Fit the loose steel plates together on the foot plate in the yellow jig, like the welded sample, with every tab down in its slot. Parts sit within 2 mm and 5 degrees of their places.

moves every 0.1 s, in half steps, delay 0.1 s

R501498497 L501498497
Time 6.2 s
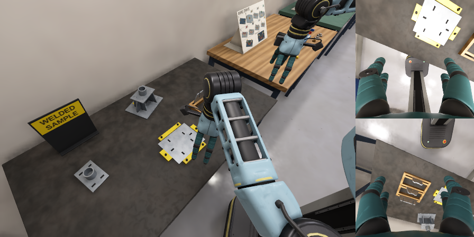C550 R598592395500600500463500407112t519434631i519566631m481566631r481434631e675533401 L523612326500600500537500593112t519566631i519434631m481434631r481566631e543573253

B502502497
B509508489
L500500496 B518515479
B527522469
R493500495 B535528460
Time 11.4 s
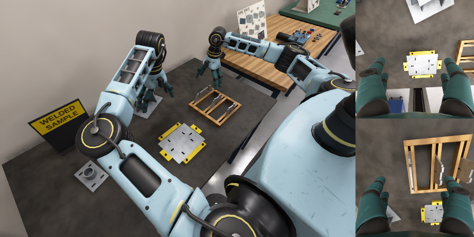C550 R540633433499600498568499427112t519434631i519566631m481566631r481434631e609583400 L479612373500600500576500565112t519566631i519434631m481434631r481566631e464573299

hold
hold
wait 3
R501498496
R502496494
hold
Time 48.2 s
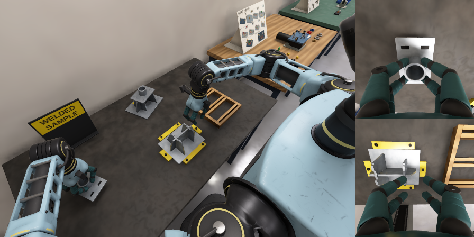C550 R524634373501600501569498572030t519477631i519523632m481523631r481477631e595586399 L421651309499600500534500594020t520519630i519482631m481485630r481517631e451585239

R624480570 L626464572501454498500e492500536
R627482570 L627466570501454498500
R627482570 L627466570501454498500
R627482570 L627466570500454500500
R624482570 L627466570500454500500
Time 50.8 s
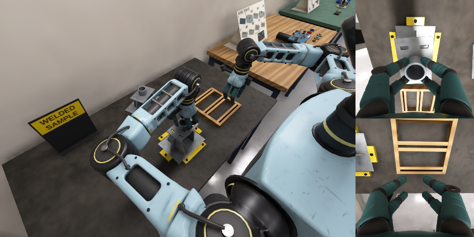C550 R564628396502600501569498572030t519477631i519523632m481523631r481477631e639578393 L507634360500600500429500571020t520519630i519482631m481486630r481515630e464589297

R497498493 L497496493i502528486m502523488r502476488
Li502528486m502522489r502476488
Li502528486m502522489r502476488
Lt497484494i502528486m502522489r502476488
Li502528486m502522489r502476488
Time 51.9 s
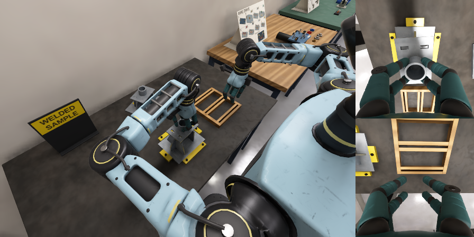C550 R563628396502600501569498572030t519477631i519523632m481523631r481477631e639578393 L507634359499600499432500573021t520519630i519482630m481486630r481515630e464589297

L502514497i503528486m503522489r503476488
L501522496i503528486m503522489r503476488
L501528496i503528485m503522488r503476488
L501526496i503528485m503522488r503476488
L501522496i503528485m503522488r503476488
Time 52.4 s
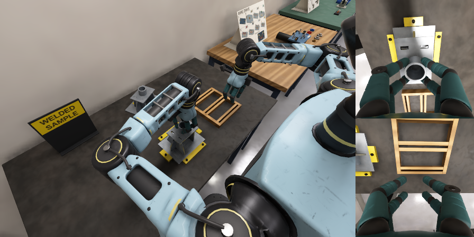C550 R563628396502600501569498572030t519477631i519523632m481523631r481477631e639578393 L507639359499600498434500575021t520519630i519482630m481486630r481515630e465591297

L499518497i503528486m503522489r503476488
L499512497i503528486m503522489r503476488
Li503528485m503522488r503476488
Li503528485m503522488r503476488
Li503528485m503522488r503476488
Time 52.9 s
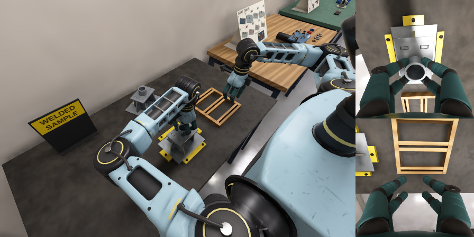C550 R563628396502600501569498572030t519477631i519523632m481523631r481477631e639578393 L507642359499600499434500575021t520519630i519482631m481486630r481516630e465592297

R499498497 Li503528485m503522489r503476488
Li503528485m503522489r503476488
Li503528485m503522489r503476488
L501500496t499490497i502518493m502514494r502485494
Lt500498499i500503499m500502499r500497499
L501490496t500502500i500498500m500498500r500502500
L499470497t500504500i500496500m500496500r500503500
L497448493t499507500i500492500m500489500r500509500
L492428480t499519500i500480500m500476500r500522500
L484422463t499516500i500482500m500480501r500523499e474452482
L471424439t499510500i500488500r500514500e459448460
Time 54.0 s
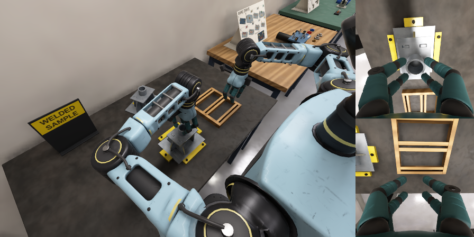C550 R563628396502600501569498572030t519477631i519523632m481523631r481477631e638578393 L507635358499600499434500575048t519533631i519469631m481471631r481530631e463588296

L462430421i500496500r500505500e450444439
L457438407t500499500r500499500e445440421
L456444405
L463454416r500499500
L472466435
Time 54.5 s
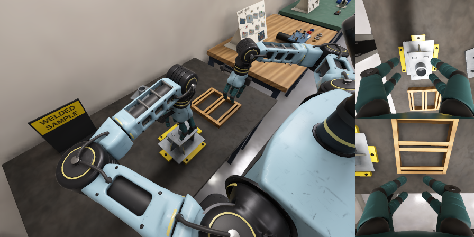C550 R563628396502600501569498572030t519477631i519523632m481523631r481477631e638579393 L500622343498600500434499575060t519538631i519462631m481462631r481538631e453578282

L483478461
L492490480
hold
hold
hold
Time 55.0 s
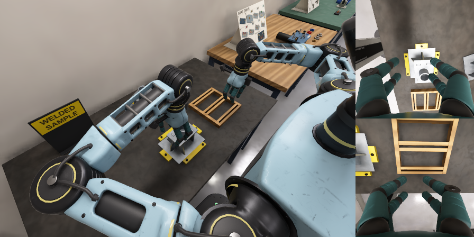C550 R563628396502600501569498572030t519477631i519523632m481523631r481477631e638579393 L497618337499600499434500575060t519538631i519462631m481462631r481538631e452577278

hold
hold
hold
hold
hold
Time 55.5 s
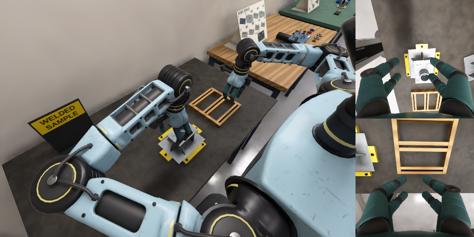C550 R563628396502600501569498572030t519477631i519523632m481523631r481477631e638579393 L497618337499600499434500575060t519538631i519462631m481462631r481538631e452577278

hold
hold
hold
hold
hold
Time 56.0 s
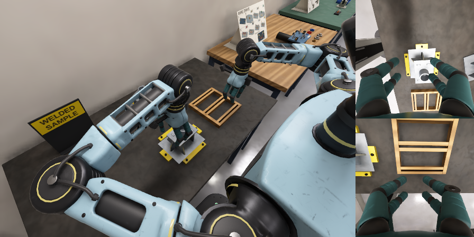C550 R563628396502600501569498572030t519477631i519523632m481523631r481477631e638579393 L497618337499600499434500575060t519538631i519462631m481462631r481538631e452577278

done
